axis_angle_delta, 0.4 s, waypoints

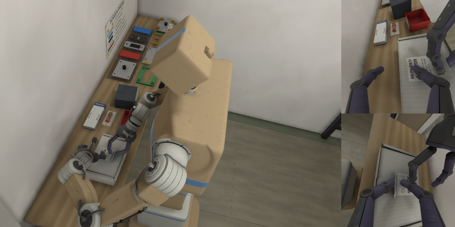R 283 2 94, 37 55 -75, 90 -2 44, 9, tips 0 -14 145, 0 12 146. L 375 11 89, 11 -70 -71, -98 3 -18, 64, tips 0 40 146, 0 -40 147. Base. Camera 18 675 1242, 4 -65 -76, -97 -21 13

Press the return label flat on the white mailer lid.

right position: -0.4 0.1 0.0; rotation: 0.18 0.98 0.12 4.1; gripper: 2.0; thumb: 0.0 -0.7 0.1; index: 0.0 0.3 0.0
left position: 0.0 0.0 -0.2; rotation: 0.29 -0.57 0.77 0.8; gripper: 6.4; thumb: 0.0 0.0 0.0; index: 0.0 0.0 0.0
base: 0.0 0.0 0.0
